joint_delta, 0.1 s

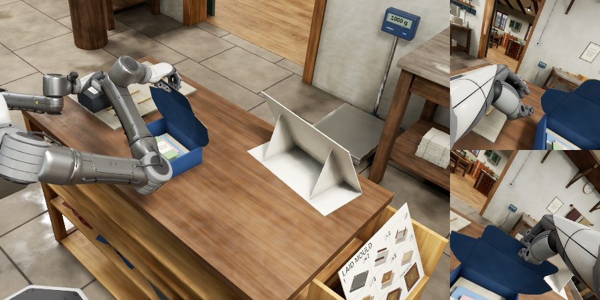R joints 55 17 -47 108 -1 -96 61, 698 4 286, 42 0 -91, 91 0 42, 0, tips 17 43 134, 25 56 135, 9 56 135, -11 56 132. L joints 14 54 -39 128 -13 -55 133, 611 226 197, 61 -62 -50, -76 -64 -14, 27, tips 15 -29 135, 24 -71 136, 6 -72 135, -12 -73 131. Torso joints 799. Base. Camera -165 -1187 1189, 54 56 -63, 75 -67 5

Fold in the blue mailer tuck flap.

R432533402511289606593500t505536481i495479489m497488493r500494497 L504499499495503500499501t500500500i500500500m500500500r500499500 T499 B500500500
